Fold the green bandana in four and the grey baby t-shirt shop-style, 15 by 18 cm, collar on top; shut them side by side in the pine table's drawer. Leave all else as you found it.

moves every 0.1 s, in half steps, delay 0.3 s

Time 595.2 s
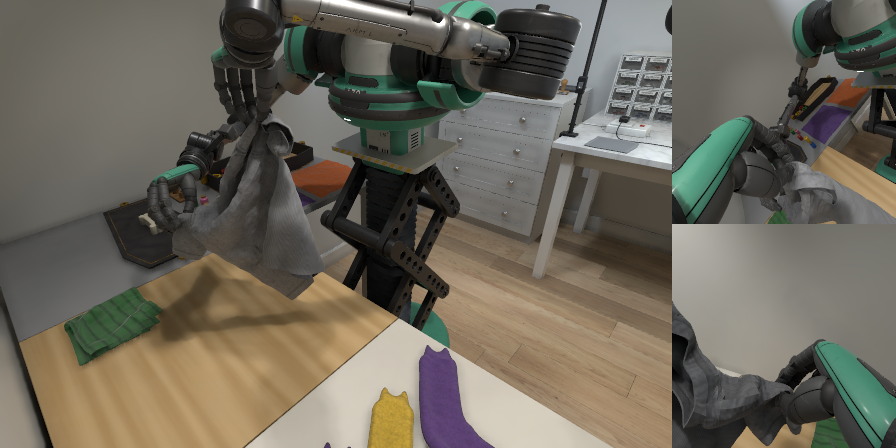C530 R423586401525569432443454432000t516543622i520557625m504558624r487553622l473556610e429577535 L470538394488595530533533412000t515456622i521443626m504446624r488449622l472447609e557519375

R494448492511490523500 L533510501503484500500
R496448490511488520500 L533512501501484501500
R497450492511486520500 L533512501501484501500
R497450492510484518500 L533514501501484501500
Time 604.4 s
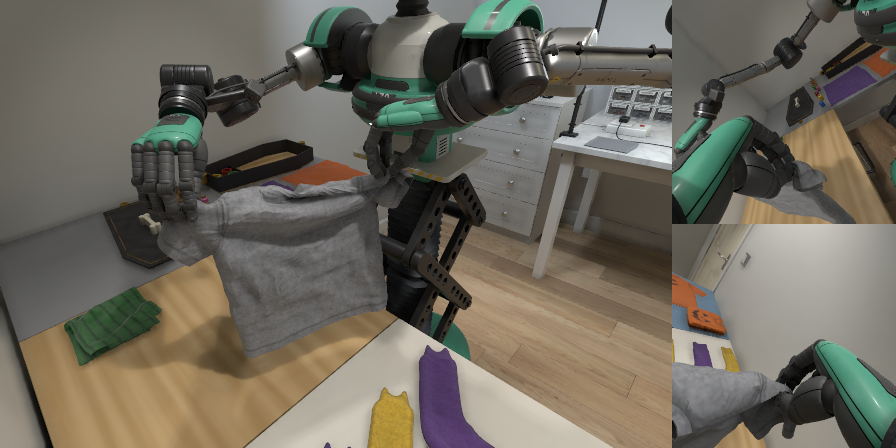C530 R452558355505590457510456411000t516543622i520557625m504558624r487553622l473556610e436550478 L517559386475595517577530444000t515456622i522443626m504446624r488449622l472447609e627527380

R539520457497496500500 L501522510497496497500
R535522462497496500500 L500522508497494497500
R529524467497496500500 L500522508497494497500
R521524479497496500500 L500522508497494497500
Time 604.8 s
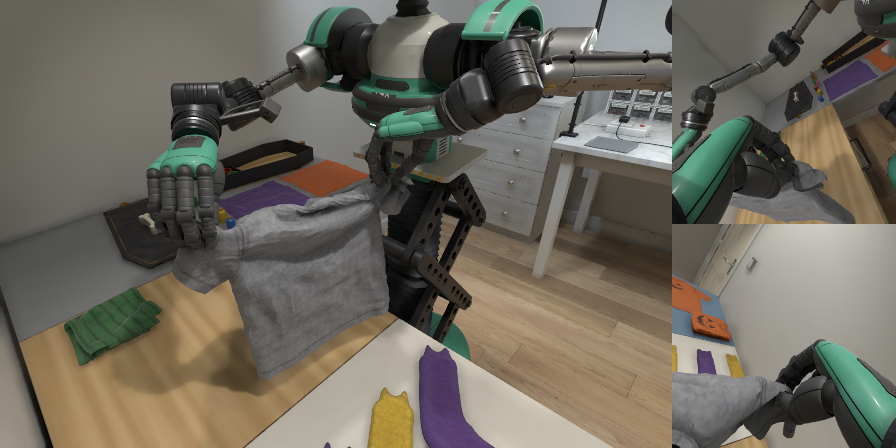C530 R460563345506589455513455412000t516543622i520557625m504558624r487553622l473556610e441550470 L518563387477596516580528447000t515456622i522443625m504446624r488449622l472447609e628527381

R511522489500496500500 L500524508497494494500
R501522499503494500500 L497524509497492494500
R496524504504494501500 L493526510497492494500
R492526509507492501500 L489526511496490493500
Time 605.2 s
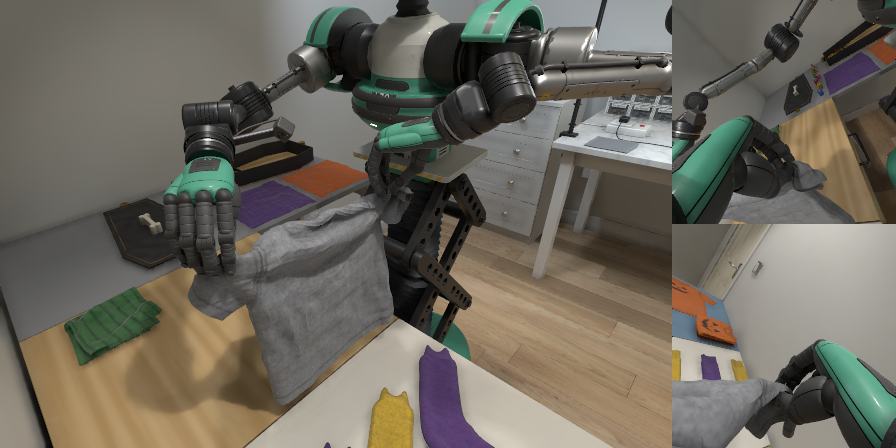C530 R465568339508589454515454413000t516543622i520557625m504558624r487553622l473556610e446551465 L518568389479597513583525450000t515456622i522443625m504446624r488449622l472447609e629527382

R486526511507492501500 L487524513496490493500
R485520513507494501500 L486520514497492494500
R483516517507496501500 L485516516499496496500
R480512520507498501500 L480512520497498497500
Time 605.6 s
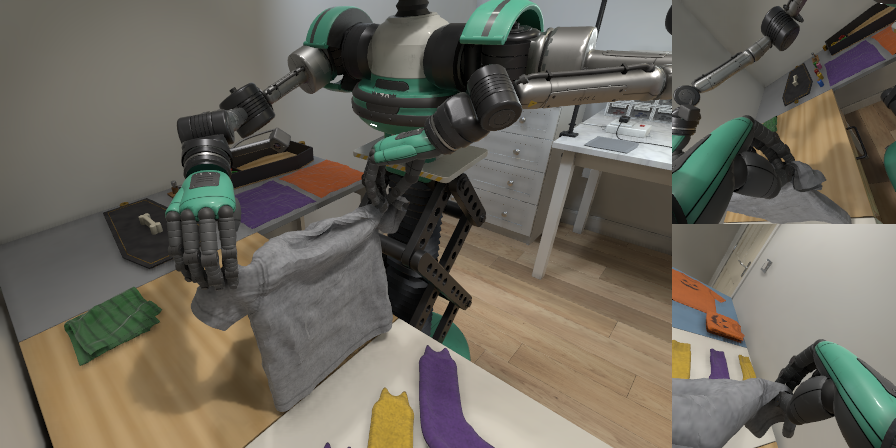C530 R464573340509590458520457412000t516543622i520557625m504558624r487553622l473556610e447552464 L517573391483598509587520455000t515456622i522443625m504446624r488449622l472447609e628527381

R478510523507500501500 L478508523497500497500
R475508526507500501500 L473508527497500497500
R475508526507500501500 L472508528
R473510527 L473510530500500497500
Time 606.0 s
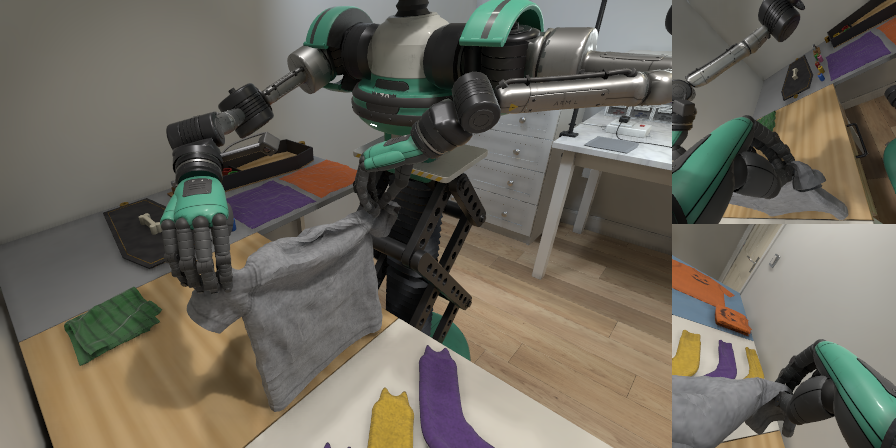C530 R461576344509592463523461411000t516543622i520557625m504558624r487553622l473556610e446553466 L513576394485599507589516457000t515456622i522443625m504446624r488449622l472447609e625528378

R473510527504500501500 L475510528499500496500
R472512528504500501500 L473512527
R476512527504500501500e485498521 L475512526497500497500
R483510517 L483510517
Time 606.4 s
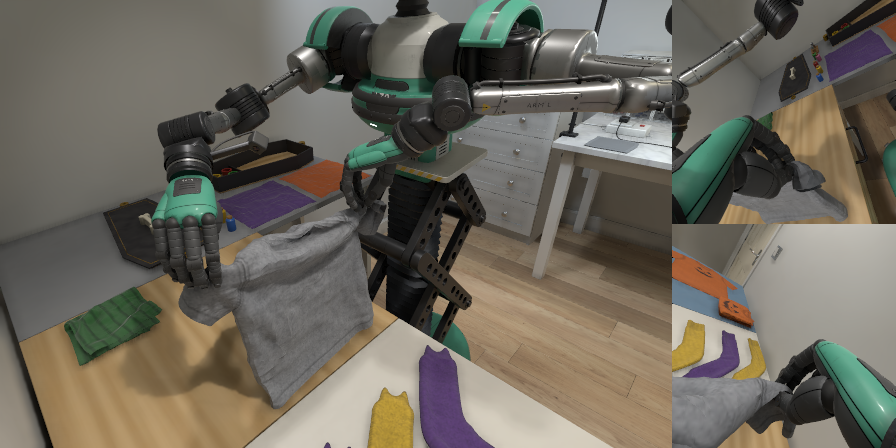C530 R456578349508594466523465409000t516543622i520557625m504558624r487553622l473556610e443553469 L508578400488599507589514457000t515456622i522443625m504446624r488449622l472447609e618530373

hold
hold
R503498500
hold
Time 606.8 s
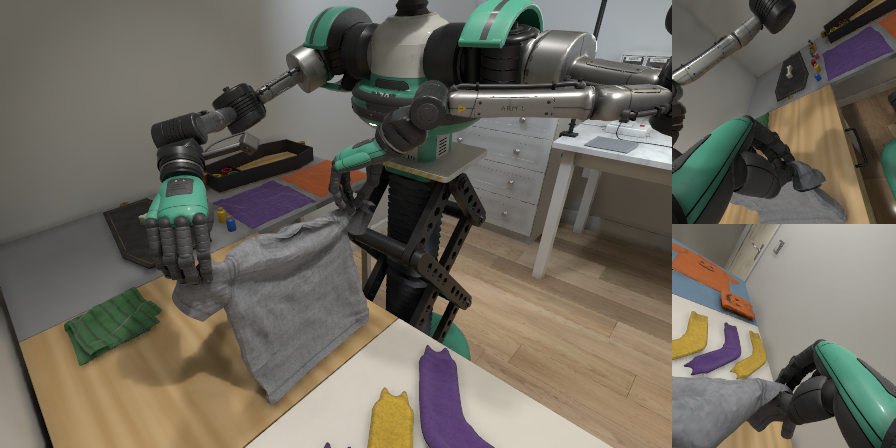C530 R451581353508594468523467408000t516543622i520557625m504558624r487553622l473556610e440553474 L504581404490599505589512456000t515456622i522443625m504446624r488449622l472447609e611532369

hold
hold
hold
R489506511 L489506511499500499500
